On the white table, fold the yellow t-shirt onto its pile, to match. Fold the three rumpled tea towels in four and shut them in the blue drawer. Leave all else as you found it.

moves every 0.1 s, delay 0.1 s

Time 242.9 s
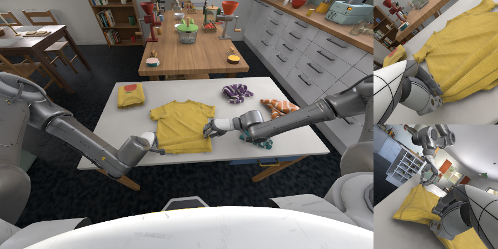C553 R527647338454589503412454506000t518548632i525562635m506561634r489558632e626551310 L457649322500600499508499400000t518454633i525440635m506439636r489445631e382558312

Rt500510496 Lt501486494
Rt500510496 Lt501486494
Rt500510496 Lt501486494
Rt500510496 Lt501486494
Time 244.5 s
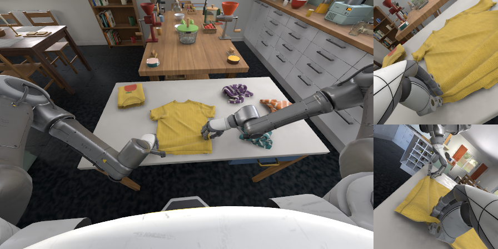C553 R528650338478597501403478502017t516535633i525568635m506569635r489569632e621546315 L457651321500600500508500400000t518454633i525440635m506439635r489446631e382561313

R503500499500499489500t499497501i500501501m501500500r500501500 L499501499t501486494
R503500499500498490500t500497500i500502500m500502500r500502500 L499501499t501486494
R504500499500498492500t499495500i500505500m500505500r500505500 Lt501486494
R506499500500499494500t499493500i500507500m500507500r500507500 L500500499t501486494
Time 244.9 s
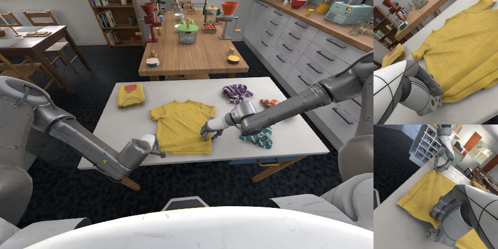C553 R530651339492600500400492500028t515529634i525573635m506573635r489573632e617540319 L457651321500600500508500400000t518454633i525440635m506439635r489446631e382561313

R508499500500499496500 L500500499t501486494
R509500499500499497500 Lt501486494
R510500500500499498500 Lt501486494
R511499500500499498500 Lt501486494
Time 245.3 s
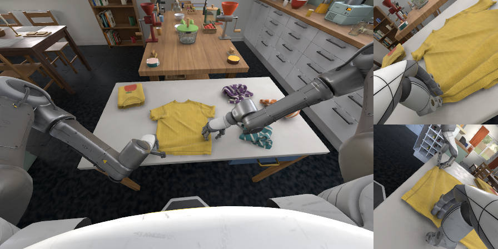C553 R534651339496600500400496498037t514524634i525577635m507578635r489578632e614535320 L457652321500600500508500400000t518455633i525440635m506439635r489446631e382561313

R512499500500499498500 Lt501486495
R512500499500499498500 L500500499t501486495
R512500499500499498500 Lt501486495
R511499500500499498500 Lt501486494
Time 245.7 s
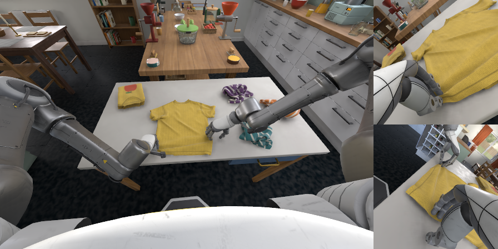C553 R539651339498600500400498497038t514524634i525578636m507578635r489578632e613532320 L457652321500600500508500400000t518454633i525440635m506439635r489446631e383561313

R509499500 Lt501486494
R505500499 Lt501486494
Lt501486494
Lt501486494
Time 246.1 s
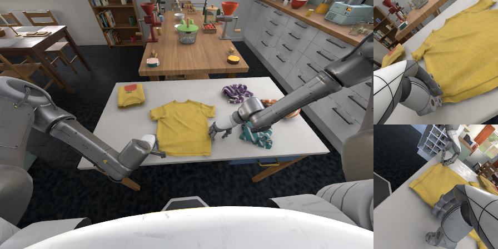C553 R542651339500600500400500496038t514524634i525578636m507578635r489578632e612528321 L457652321500600500508500400000t518455633i525440635m506439635r489446631e382562313

Lt501486494
Lt501486495
Lt501489496i498508497m500505498r500498500
L500500497t500496499i499504499m500502499r500496500
L500500496t499507501i500497500m500497500r500492500
L500500496t499506502i500498500m500499500r500494500
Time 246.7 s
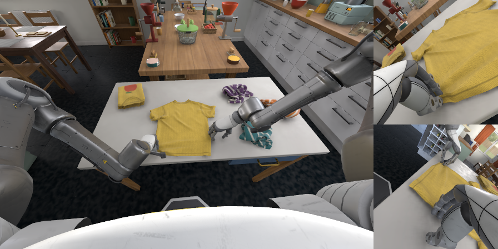C553 R542651339500600500400500496038t514524634i525578636m507578635r489578632e612528321 L457652321500600500508500400001t518456633i525439635m506439635r489442631e382562313

L500500496t498509502i500495500m500496500r500493500
L500500496t499504501i500497500m500499500r500498500
L500500496t499504500i500495500m500496500r500496500
L500500496t500500499i501497501m500499500r500499500
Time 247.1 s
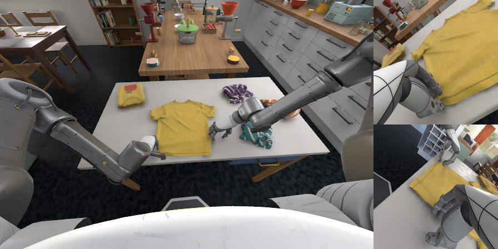C553 R542651339500600500400500496038t514524634i525578636m507578635r489578632e612528321 L458652319500600500508500400012t516463635i525435635m506435635r489436631e383563313

L499499496t500503500i501495501m500496500r500496500
L499499496t500501500i500498500r500499500
L500500496t499504500i500495499m500494499r500496500
L501500496t499506500i500492499m500494500r500494500
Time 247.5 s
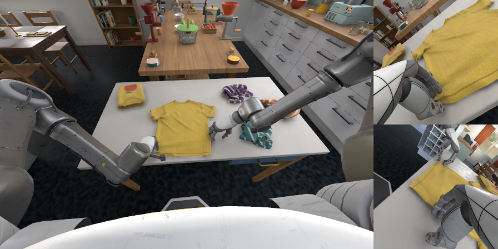C553 R542651339500600500400500496038t514524634i525578636m507578635r489578632e612528321 L457652318500600500508500400017t516465634i525431636m506432635r489433631e382563312

L500500497t499509500i500488499m500492500r500490500
Lt499509500i499488500m500494501r500491500
Li500496500m500496500
L500499499i500502501
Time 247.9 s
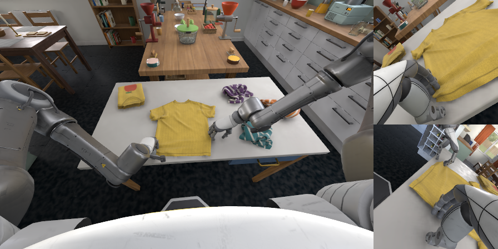C553 R542651339500600500400500496038t514524634i525578636m507578635r489578632e612528321 L458652318500600500508500400037t514475634i525418635m506424635r489423631e382564312

hold
hold
R501488499500501499500 L500499499
R501477500 L500498499501500501500i500501500
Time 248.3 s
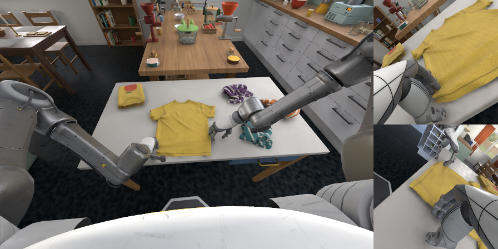C553 R542649339500600500400500497038t514524634i525578636m507578635r489578632e611527320 L458652317500600500508500400038t514476634i525422636m506423635r489422631e382564312

R501471500501502500500e503481491
R501474499501502500500e514492486
R502485498e510497491 L500499499
Re501500499
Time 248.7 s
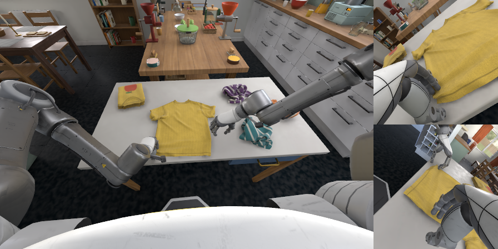C553 R543639340501600501400501499038t514524634i525578636m507578635r489578632e615521315 L457651318500600500508501400038t514476634i525422636m506422635r489422631e383564313

R500500499499500500500
hold
hold
B499500500
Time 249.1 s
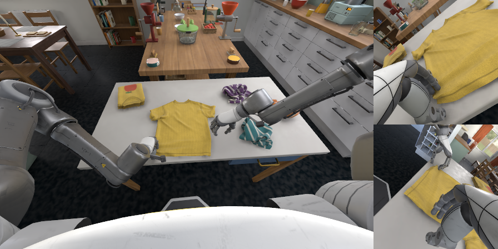C553 R543639340501600500400501499038t514524634i525578636m507578635r489578632e615521315 L458651318500600500508500400038t514476634i525422636m506422635r489422631e383564312

B490500500
B477500500
B469500500
B472500500
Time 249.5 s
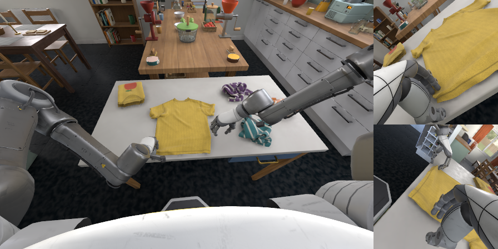C553 R543639339501600500400501499038t514524634i525578636m507578635r489578632e615520314 L458651317500600500508500400038t514476634i525422636m506422635r489421631e383564311

B485500500
R499502504
hold
hold
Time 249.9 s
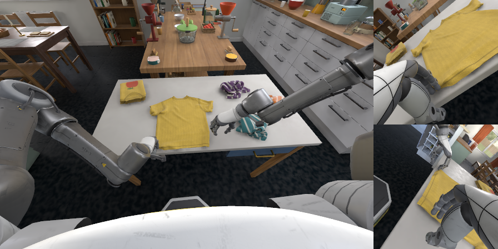C553 R543640340501600500400501499038t514524634i525578636m507578635r489578632e614521316 L458652318500600500508500400038t514476634i525422636m506422635r489422631e383564312

L500497496
hold
hold
hold
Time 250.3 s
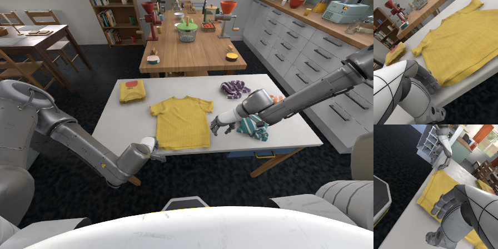C553 R543639340501600501400501499038t514524634i525578636m507578635r489578632e615521316 L457651318499600501508501400038t514476634i525423636m506422635r489422631e383564313

hold
hold
hold
hold
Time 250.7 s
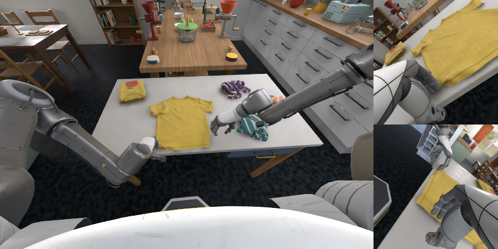C553 R543639340501600500400501499038t514524634i525578636m507578635r489578632e615521315 L458651318500600500508500400038t514476634i525423636m506422635r489422631e383564312

Le496505496
Le487519486
Le481531477
Le481536473
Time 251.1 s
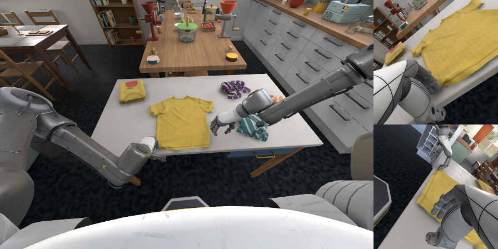C553 R543639340500600500400500499038t514524634i525578636m507578635r489578632e615521315 L458651318499600500508500400038t514476634i525423636m506422635r489421631e378571307

Le483538471
Le486538470
Le490538470
Le493538469
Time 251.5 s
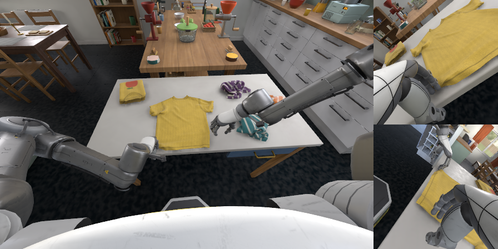C553 R543639340501600500400501499038t514524634i525578636m507578635r489578632e615521315 L458651318499600500508500400038t514476634i525423636m506422635r489421631e373587295

L500500499e496538469
L500499499e499536469
R497495504 L500494500501501500500e499522480
R494491510500501500500e492495505 L503487501501502499500e505532473
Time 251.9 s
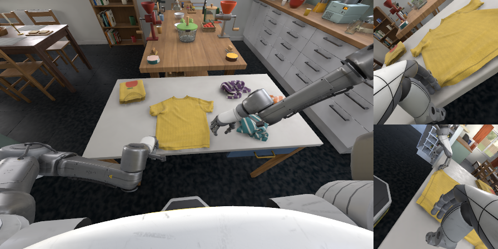C553 R543639340501600500400501499038t514524634i525578636m507578635r489578632e615521315 L458651318499600499508499400038t514476634i525423636m506422635r489421631e371599285

R490488516500502500500e489494507 L504481503501504499500e521565447
R485486521500503500500 L500479504501504500500e543586429
R481485525500503500500 L495480504501504500500e566584428
R477488527500502500500 L495485505501506501500e567562447
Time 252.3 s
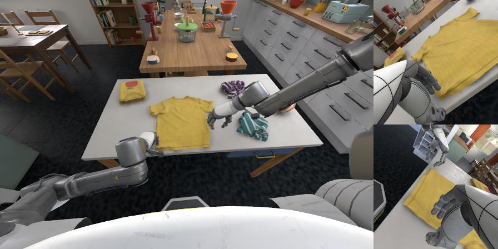C553 R538634348500600500400500502038t514524634i525578636m507578635r489578632e610518318 L458643320501600499502499400038t514476634i525423636m506422635r489421631e380622266

R474492529500502500500 L497490506501509501500e552536470
R470493530 L499491507502510501500e536520486
R467494529501501500500 L500491507502510501500e526512495
R465494527501502500500 L500491506501511500500e517506502
